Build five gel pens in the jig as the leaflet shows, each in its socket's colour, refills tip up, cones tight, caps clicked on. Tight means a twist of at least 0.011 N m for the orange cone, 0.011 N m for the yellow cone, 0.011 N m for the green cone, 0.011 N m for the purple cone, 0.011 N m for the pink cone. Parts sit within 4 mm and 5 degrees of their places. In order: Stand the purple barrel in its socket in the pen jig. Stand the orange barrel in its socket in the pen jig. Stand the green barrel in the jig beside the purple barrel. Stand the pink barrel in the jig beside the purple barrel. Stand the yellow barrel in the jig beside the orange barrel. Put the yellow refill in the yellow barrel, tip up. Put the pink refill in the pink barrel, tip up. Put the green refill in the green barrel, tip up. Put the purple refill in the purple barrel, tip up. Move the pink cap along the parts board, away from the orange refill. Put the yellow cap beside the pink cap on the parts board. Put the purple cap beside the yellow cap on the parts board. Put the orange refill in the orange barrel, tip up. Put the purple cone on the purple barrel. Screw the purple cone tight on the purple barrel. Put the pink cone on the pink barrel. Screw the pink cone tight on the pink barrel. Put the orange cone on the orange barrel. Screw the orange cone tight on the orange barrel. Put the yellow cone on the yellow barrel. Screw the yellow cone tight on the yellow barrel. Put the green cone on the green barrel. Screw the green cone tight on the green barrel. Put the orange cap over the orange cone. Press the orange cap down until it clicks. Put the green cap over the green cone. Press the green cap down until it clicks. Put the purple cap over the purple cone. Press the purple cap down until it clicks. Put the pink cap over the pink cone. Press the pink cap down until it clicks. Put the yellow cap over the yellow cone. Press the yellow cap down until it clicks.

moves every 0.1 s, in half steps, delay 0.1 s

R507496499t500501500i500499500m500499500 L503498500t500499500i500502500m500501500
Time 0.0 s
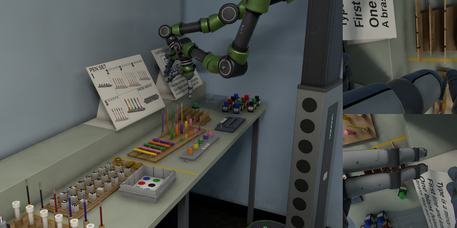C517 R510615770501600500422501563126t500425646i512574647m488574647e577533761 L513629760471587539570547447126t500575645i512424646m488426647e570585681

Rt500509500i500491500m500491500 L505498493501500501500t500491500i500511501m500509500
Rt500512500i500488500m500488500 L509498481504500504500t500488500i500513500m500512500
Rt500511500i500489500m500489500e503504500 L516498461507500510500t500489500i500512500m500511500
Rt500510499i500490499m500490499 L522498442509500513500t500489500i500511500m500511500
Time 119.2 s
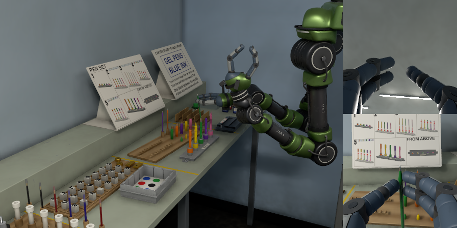C517 R534622671412514544544495590003t500491645i512511647m488511647e660654693 L566554586519402488405479521016t500517645i512484646m488484647e646654606

R504498502
hold
R506498503
hold
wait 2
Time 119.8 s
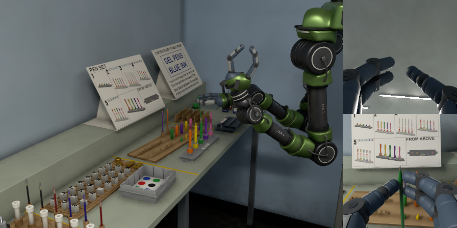C517 R534622671411514544544495590003t500491645i512511647m488511647e661654693 L566554586519402488405479521016t500517645i512484646m488484647e646654606

R512502495505500512500
R519510491509500522500
R523530490509500524500
R520548492506500519500
R513568496504500510500
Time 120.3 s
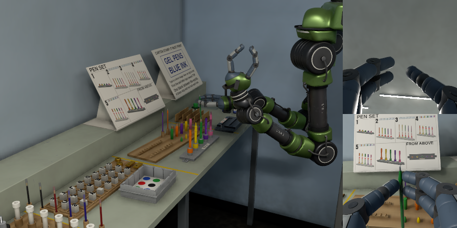C517 R536623670411504545545496589003t500491645i512511647m488511647e665655695 L566554586519402488405479521016t500517645i512484646m488484647e646654606

R506580497
R503580497
R501570499
R503546500
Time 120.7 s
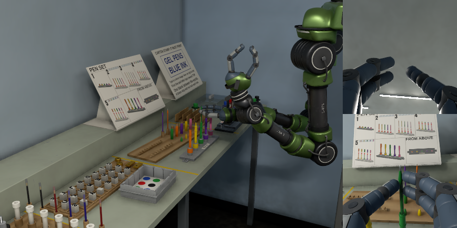C517 R537635670411500545545496589003t500491645i512511647m488511647e670655697 L566554586519402488405479521016t500517645i512484646m488484647e646654606

hold
hold
R503500500
hold
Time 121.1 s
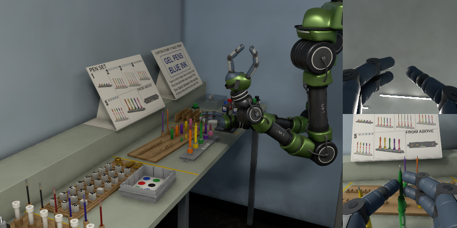C517 R537641670411500545545496589003t500491645i512511647m488511647e671655698 L566554586519402488405479521016t500517645i512484646m488484647e646654606

hold
Rt500501499i500499499m500499499
Rt500501500i500499500m500499500
Rt500498500i500502500m500502500
Rt500497500i500503500m500503500
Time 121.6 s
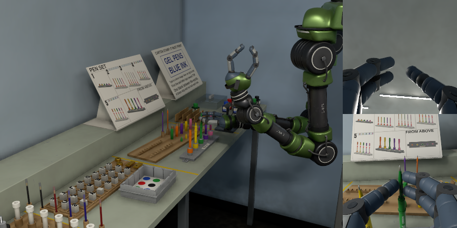C517 R537641670411500545545496589004t500491646i512512647m488511647e671655698 L566554586519402488405479521016t500517645i512484646m488484647e646654606

Rt500496500i500505500m500504500
Rt500495500m500504500
Rt500496500i500501500
Rt500497500m500501500
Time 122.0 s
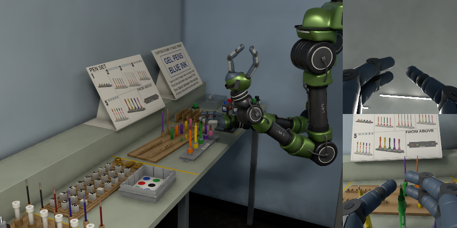C517 R537641670411500545545496589012t500486646i512516647m488515647e671655698 L566554586519402488405479521016t500517645i512484646m488484647e646654606

hold
R503496500
R511488498
R529474490
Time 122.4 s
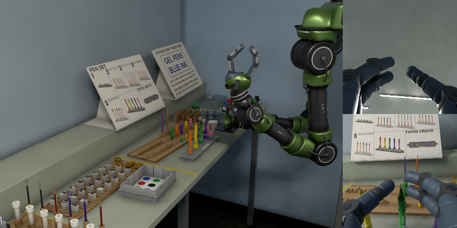C517 R537641670411500545545496589014t500484646i512515647m488515647e671655698 L566554586519402488405479521016t500517645i512484646m488484647e646654606

R524454508499502496500
R495432545500504489500
R461426585504500480500
R439440608510490475500
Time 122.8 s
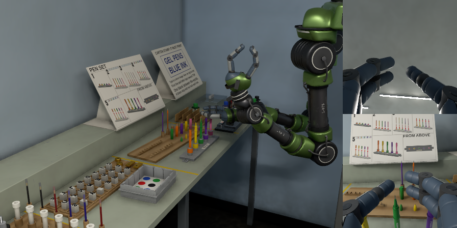C517 R540635671411502546546495589014t500484646i512515647m488515647e672655698 L567554586519403488405479521016t500517645i512484646m488484647e646654606

R431458615514478474500
R431474615516464479500
R434480612518452487500
R435496606513442496500
